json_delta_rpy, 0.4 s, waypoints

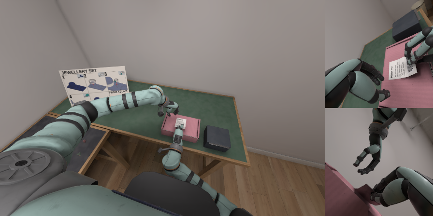R 425 19 89, 86 -8 -50, 50 -4 87, 0, tips 13 32 104, 18 41 105, 4 43 106. L 486 78 115, 0 -1 -100, -62 78 -1, 21, tips 13 -23 105, 18 -56 105, 3 -56 106. Base. Head 16 47. Camera 87 23 627, 63 19 -75, 27 -96 -1

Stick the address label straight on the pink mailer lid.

{"right": {"position": {"x": -1.1, "y": -0.2, "z": -3.9}, "rotation": {"roll": 0.0, "pitch": 0.0, "yaw": 0.1}, "thumb": {"thumb_x": 0.8, "thumb_y": 5.6, "thumb_z": -2.0}, "index": {"index_x": -0.9, "index_y": -4.1, "index_z": -1.2}, "middle": {"middle_x": 0.3, "middle_y": -2.1, "middle_z": -1.5}}, "left": {"position": {"x": 4.2, "y": -56.7, "z": -26.0}, "rotation": {"roll": -0.1, "pitch": -0.2, "yaw": -18.7}, "thumb": {"thumb_x": 0.1, "thumb_y": 0.3, "thumb_z": 0.1}, "index": {"index_x": 0.0, "index_y": -0.2, "index_z": 0.0}, "middle": {"middle_x": 0.0, "middle_y": 0.3, "middle_z": -0.2}}}
